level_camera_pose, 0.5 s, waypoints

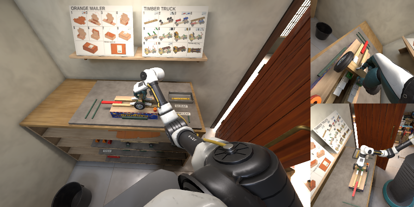R -100 526 567, -1 98 22, -100 -1 2, 11, tips 15 29 124, 15 64 125, 7 45 63, -10 43 56, -22 42 51. Base. Head -33 46. Camera 689, 0 72 69, 100 0 0
R475631392499598522400499502011t500500500i500500500m500500500r500500500l500500500 B500500500 E500500

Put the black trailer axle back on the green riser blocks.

R475632392499598522400499502000t500510498i501490498r501500500 E503499
